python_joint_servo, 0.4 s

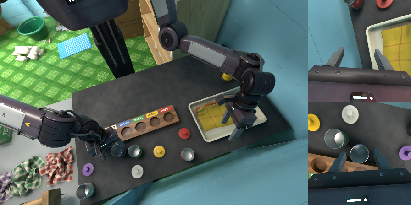R joints 56 42 -81 92 -60 -33 115, 510 -162 90, 27 5 -96, 20 -98 0, 68. L joints 32 0 34 66 -58 -80 -89, 632 289 144, 35 -29 -89, -82 37 -44, 75. Torso joints 816. Base. Camera 654 14 693, -41 10 -91, 40 91 -8
right.servo_j([0.980, 0.739, -1.407, 1.611, -1.044, -0.577, 2.009])
right.gripper.move(0.068)
left.servo_j([0.562, 0.004, 0.598, 1.158, -1.006, -1.403, -1.561])
left.gripper.move(0.075)
torso.move(0.816)
base.move(0.000, 0.000, 0.000)

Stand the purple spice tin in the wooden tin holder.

right.servo_j([0.956, 0.725, -1.420, 1.574, -0.995, -0.580, 1.970])
base.move(0.000, 0.000, -0.001)
